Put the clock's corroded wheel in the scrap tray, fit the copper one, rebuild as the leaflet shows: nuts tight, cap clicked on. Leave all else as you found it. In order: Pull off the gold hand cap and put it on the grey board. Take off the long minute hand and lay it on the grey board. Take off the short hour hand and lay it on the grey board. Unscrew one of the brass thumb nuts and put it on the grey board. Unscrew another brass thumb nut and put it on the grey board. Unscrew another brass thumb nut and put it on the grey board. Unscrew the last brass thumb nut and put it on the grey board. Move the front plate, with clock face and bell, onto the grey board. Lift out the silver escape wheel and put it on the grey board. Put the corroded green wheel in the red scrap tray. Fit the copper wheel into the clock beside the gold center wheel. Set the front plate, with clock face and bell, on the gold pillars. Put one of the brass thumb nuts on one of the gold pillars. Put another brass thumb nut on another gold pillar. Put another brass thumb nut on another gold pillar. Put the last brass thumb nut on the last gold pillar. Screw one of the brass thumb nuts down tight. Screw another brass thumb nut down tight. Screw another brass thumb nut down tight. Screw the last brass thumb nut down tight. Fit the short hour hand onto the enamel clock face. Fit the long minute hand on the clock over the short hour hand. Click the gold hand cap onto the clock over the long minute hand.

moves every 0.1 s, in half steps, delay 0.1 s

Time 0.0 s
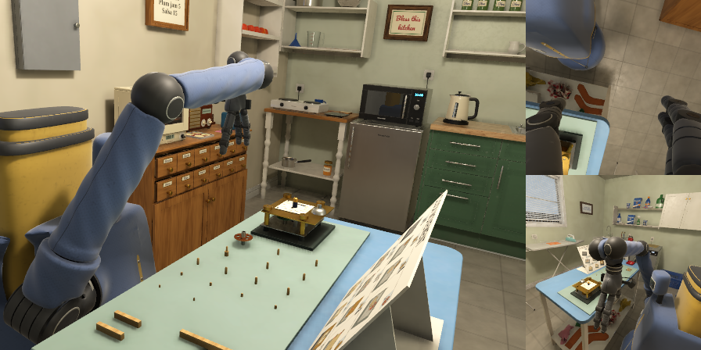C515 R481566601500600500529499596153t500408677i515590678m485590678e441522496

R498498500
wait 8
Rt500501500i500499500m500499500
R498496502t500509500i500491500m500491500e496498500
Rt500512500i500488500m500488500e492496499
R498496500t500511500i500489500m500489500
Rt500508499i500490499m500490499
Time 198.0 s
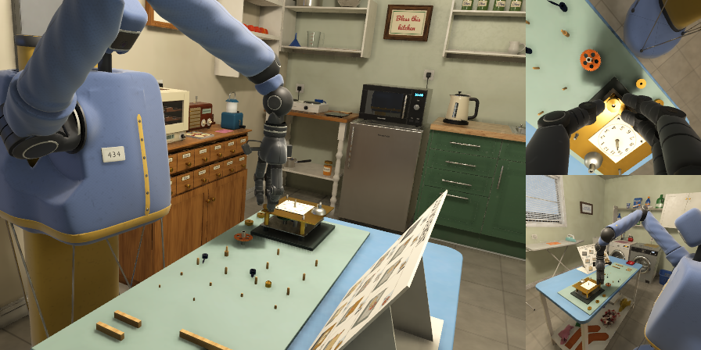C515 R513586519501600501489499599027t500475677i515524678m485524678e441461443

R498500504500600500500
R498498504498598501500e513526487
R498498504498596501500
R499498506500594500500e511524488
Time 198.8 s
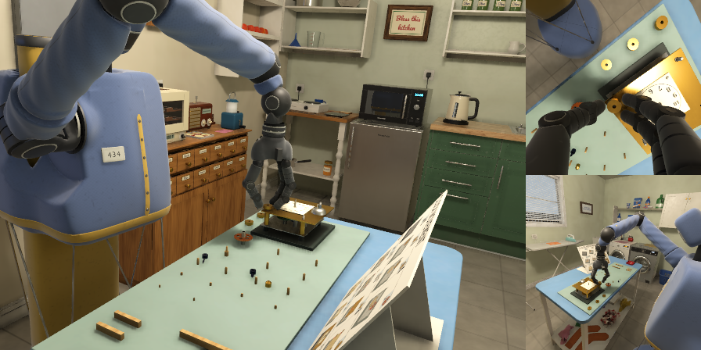C515 R512587520501600500595499531023t500477677i515522678m485522678e445470437

R500502504499562498500t500505500i500495500m500495500
R499500503499526498500t500501500i500495500m500495500
Ri500495500m500495500
Rt500502499i500499499m500499499
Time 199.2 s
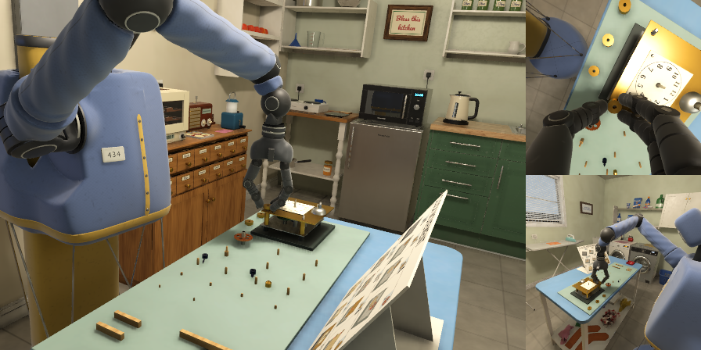C515 R512587520501600500600499494016t500479677i515517679m485517679e447474436

R499498503500496500500t500506498i500498499m500497499
R499498503500468500500t500509497i500496498m500496498
R498498501500430500500t500510497i500494498m500494498e493488504
R501498502500410500500
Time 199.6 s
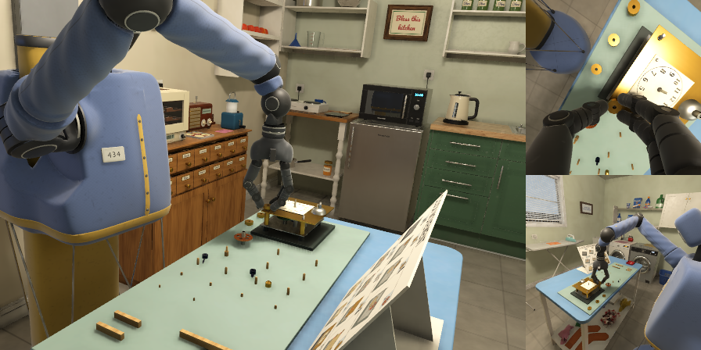C515 R512587520501600500598499520013t500481677i515516678m485517678e446472437

R501498502500404500500e489478509
R501498502500404500500
R501498502500404500500e490480511
R501500502500404500500
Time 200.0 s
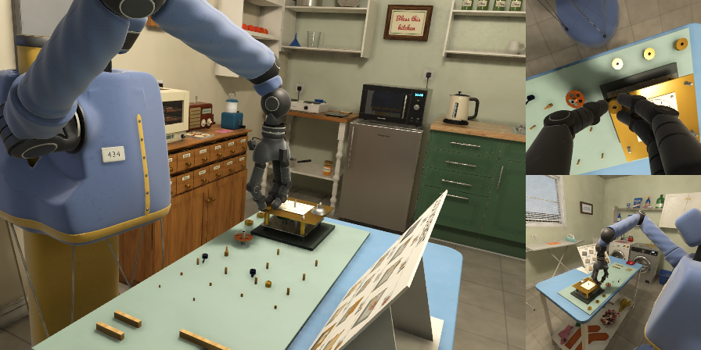C515 R512587519501600500567500574013t500481677i515515678m485516678e445468438

R502498503500406500500e491480513
R502498503501404502500e491476515
R502500503501406502500
R502500506502406499500e491480515
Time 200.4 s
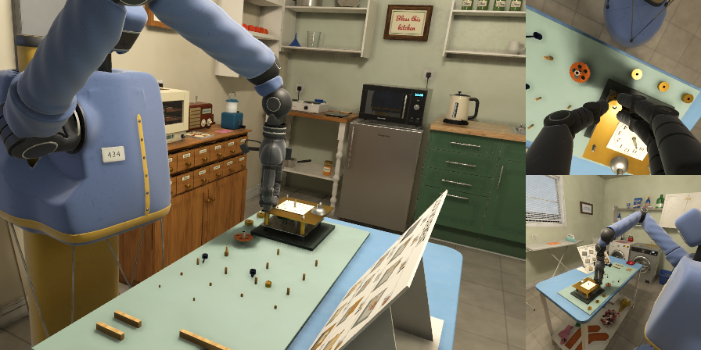C515 R512587519500600500502500600013t500481677i515515678m485516678e442463442

R500500504502404499500
R500498504500404500500
R502500506500404500500e494478520
R500500507500402500500
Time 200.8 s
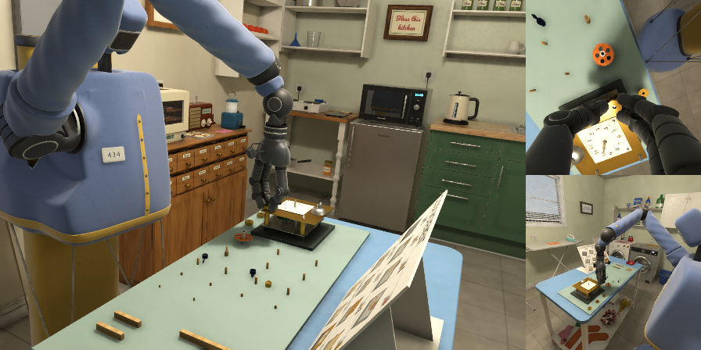C515 R513587519500600500429499570012t500481677i515515678m485516678e440457447

R499498506500402500500e492476524
R500500507503400501500e490476525
R499500506503400501500
R497500507500398500500
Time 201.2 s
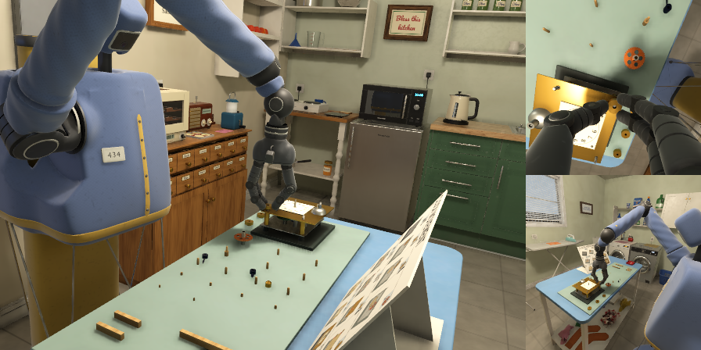C515 R513587520499600501401499513013t500481677i515515678m485516678e438452452

R497500507500400500500e493476530
R497500507500400500500
R496500505501400502500e490476530
R496500505501400502500
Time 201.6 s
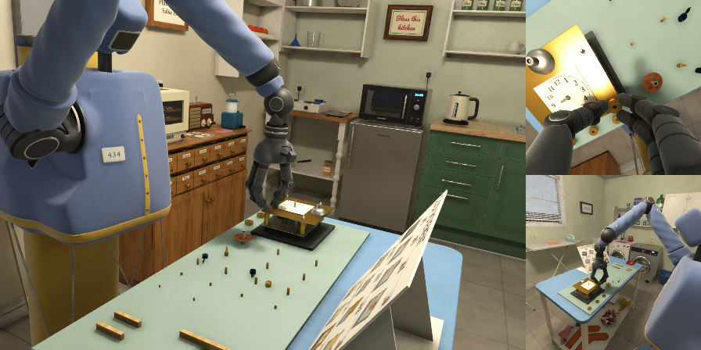C515 R513587520499600500425499434012t500481677i515515678m485516678e436445460

R496500505502400499500e491476531
R496500505502400499500
R495500503501400502500
R495500503501400502500e489480535
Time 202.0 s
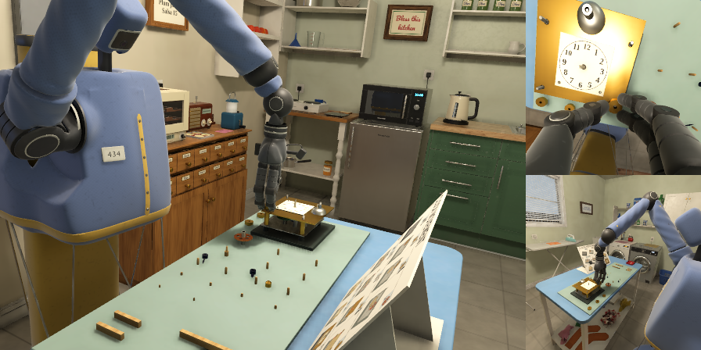C515 R513587520499600499490499400012t500482677i515516678m485516678e433440468

R495500503500400500500
R497500502500400500500t500507497
R497500502501402502500t500503499i500497499m500497499e491482534
R496502500503400501500t500499500i500501500m500499500
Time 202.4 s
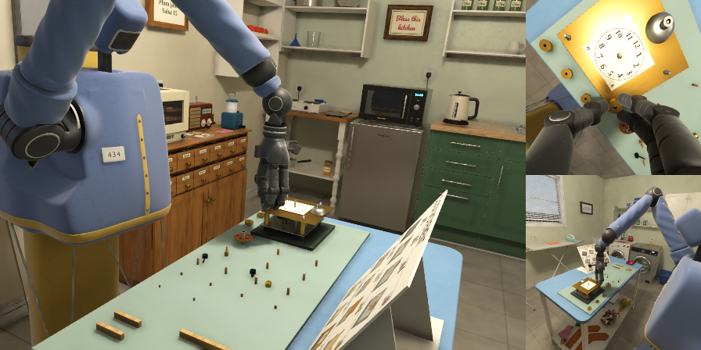C515 R512587520500600499561499421013t500482676i515516678m485517678e430435476

R498500501502422499500t500498500i500502500m500501500
R498498501500468500500t500497500i500503500m500503500
R499496503500516500500t500496500i500503500m500505500e504502500
R500494504500562500500t500495500i500506500m500506500
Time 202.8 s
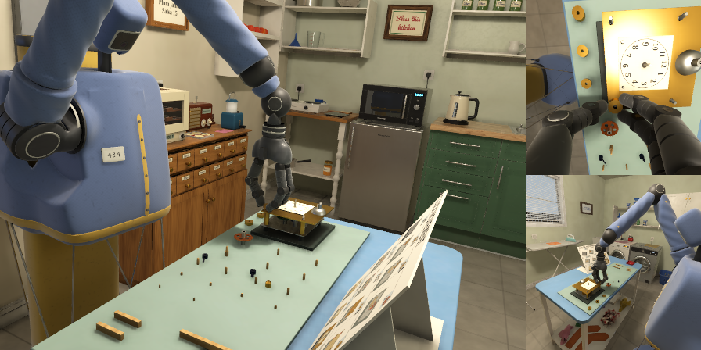C515 R512587520500600499583499444018t500479677i515519678m485519678e429433479

R500494504498590501500
R501498502498598501500
R501498502499600498500e514524463
R502498503499598498500
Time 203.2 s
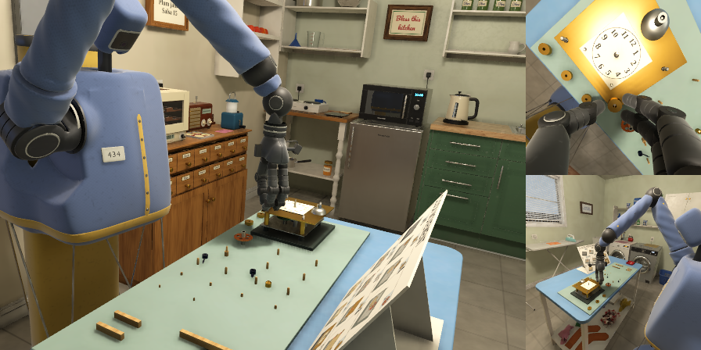C515 R512587520500600500532500405027t500475677i515524678m485524678e431436473

R500496504498600501500
R500498504498598501500e516526466
R502500503500600500500
R501498502499600498500e514526465
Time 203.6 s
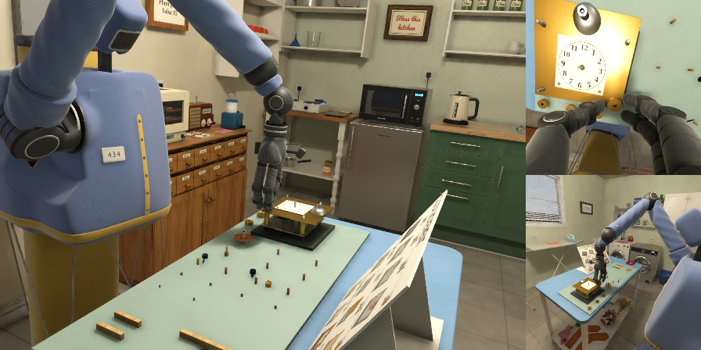C515 R513586520499600500459500409027t500475677i515524678m485524678e433441465

R501498502497598499500
R501498502498598501500
R501498502500598500500e513528468
R500498500500600500500
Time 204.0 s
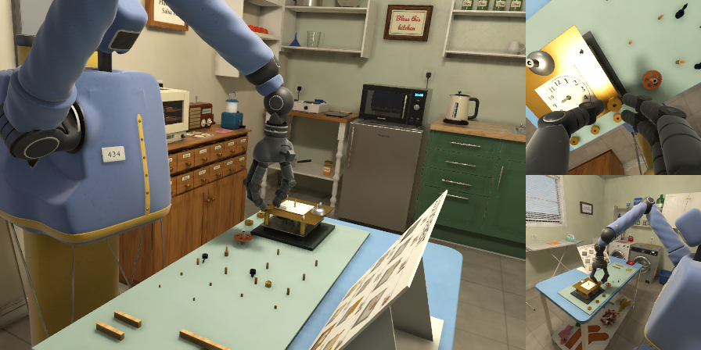C515 R513586520499600501408500461027t500475677i515524678m485524678e436447457

R498498501498600501500
R498500501498598501500e515530474
R498500501497598499500
R499498503497600499500e511528476
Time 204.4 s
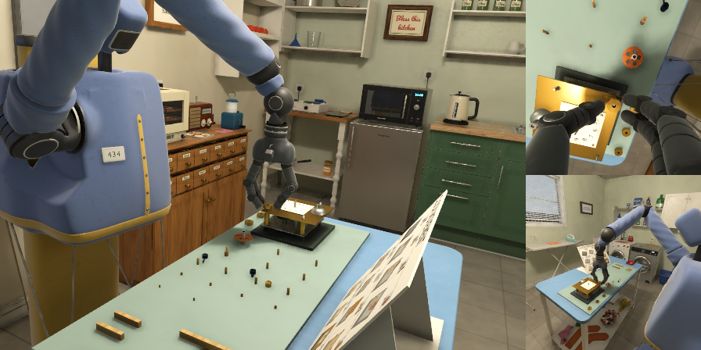C515 R513587520500600501406499534027t500475677i515524678m485524678e438453451

R498498501500598500500
R499498503500598500500e511528476
R498498501498598501500
R498498504498598501500e514526482
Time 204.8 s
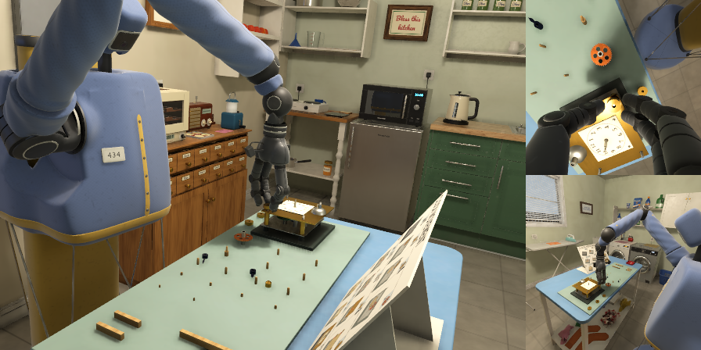C515 R513586520500600501463499593027t500475677i515524678m485524678e441460444

R498500501500598500500
R498498501500598500500e512526481
R497500502498600501500
R499498506497596499500e511524488
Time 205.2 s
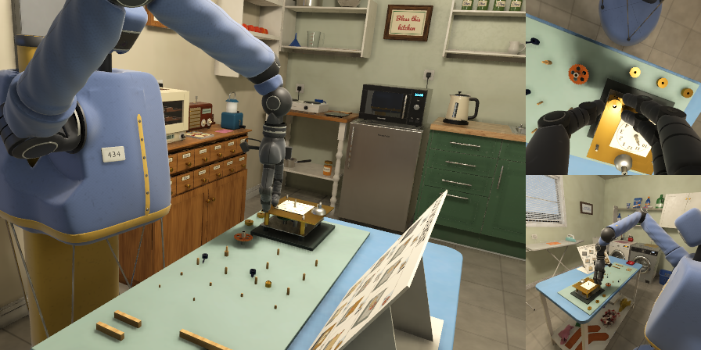C515 R512586519501600501527499596027t500475677i515524678m485524678e442464441

R499500506499594498500
R498498504500596500500e510524486
R498500504500596500500t500501500i500499500m500499500
R499502503500596500500t500505500i500495500m500495500
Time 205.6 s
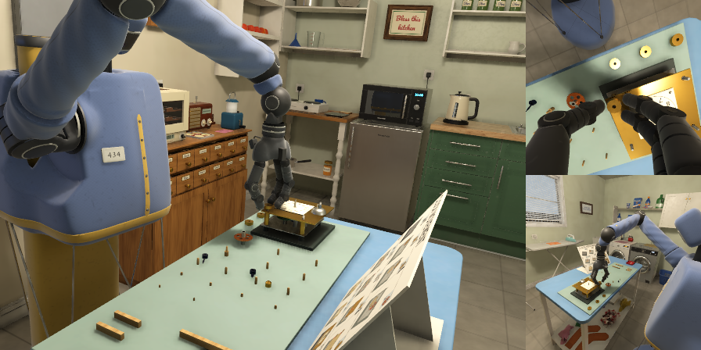C515 R512587520501600500584499555027t500475677i515524678m485524678e444469438

R500504504500594500500e512526490
R499502503498580501500t500505500i500495500m500495500
R499498506498544501500t500502500i500495500m500495500
R499498503t500500499i500495500m500495500
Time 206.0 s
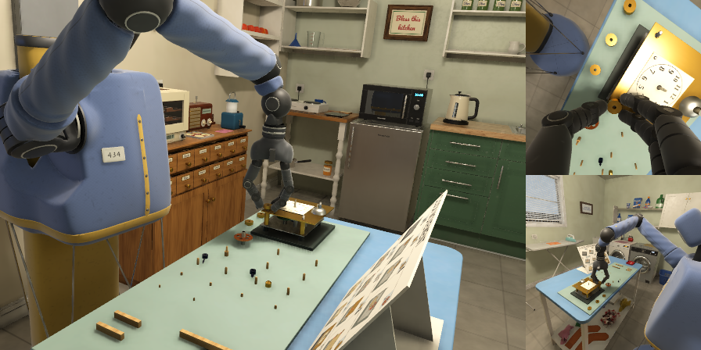C515 R512587520500600500600500496018t500479677i515519678m485519678e447474436

Ri500495500m500498500
Rt500502499i500499499
R499498503500484500500t500505499i500498499m500497499
R499498503500448500500t500508498i500497498m500495498
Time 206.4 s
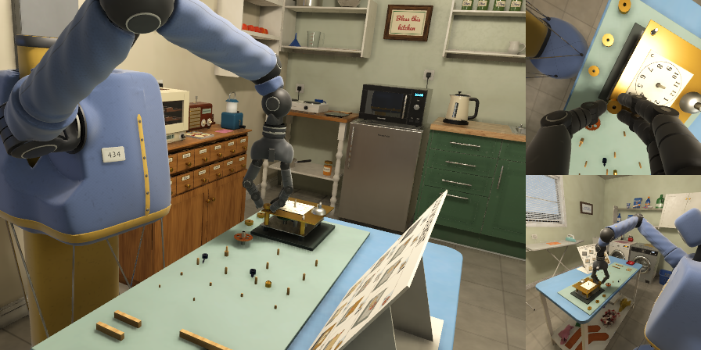C515 R512587520500600500600500496016t500478676i515516678m485517679e447474436

R498498501500418500500i500496499e490482506
R500498500500406500500t500507498m500495498
R501498502500404500500t500507498i500495499m500494498e489478509
R501498502500404500500i500495498
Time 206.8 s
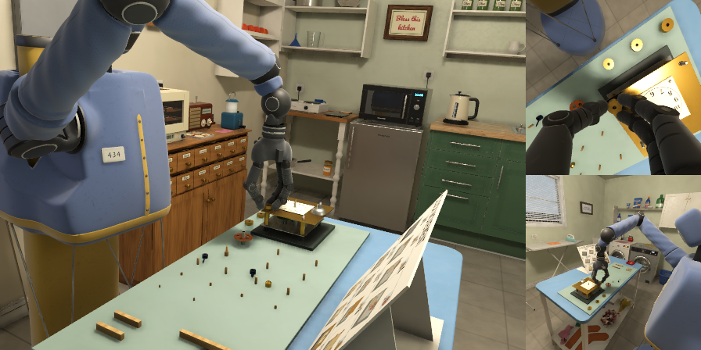C515 R512588520500600500585500553013t500480676i515516678m485516678e446471437

R501498502500402500500m500495498e489480509
R501500502501404502500
R500498504500406500500e491478513
R500498504502404499500
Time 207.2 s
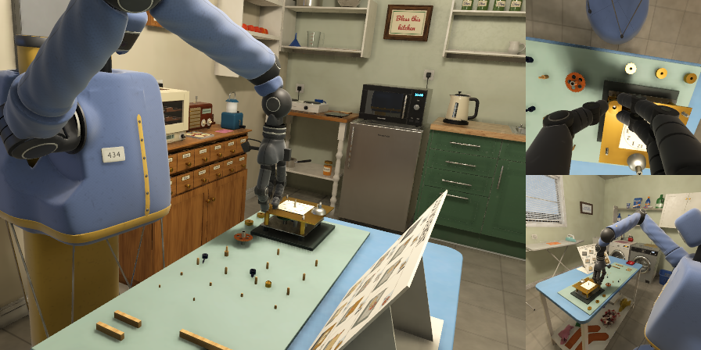C515 R512588519500600500529500596013t500480676i515515678m485516678e444466440

R500498504500404500500e491478515
R502498503500404500500
R500498504500404500500e491476520
R500498504501404502500
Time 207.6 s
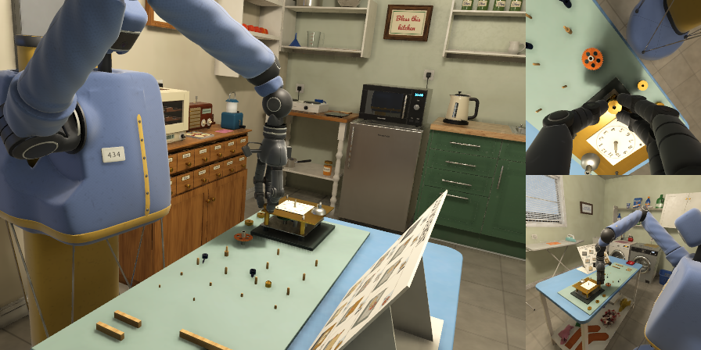C515 R513587519500600500458500591013t500480677i515515677m485516678e441461444

R500498504501406502500e491478520
R500500504502404499500
R499498506502400499500e491476523
R499498506500398500500
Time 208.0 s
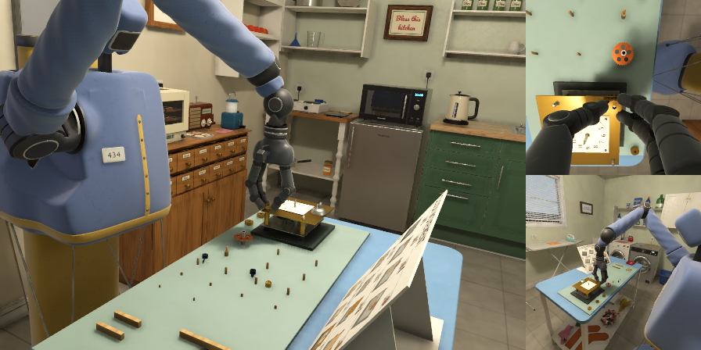C515 R513587520500600501409500540013t500480677i515515677m485516678e439455449

R499500506500400500500e492474529
R499500506500400500500
R499498506500400500500e492476529
R498500504501400502500
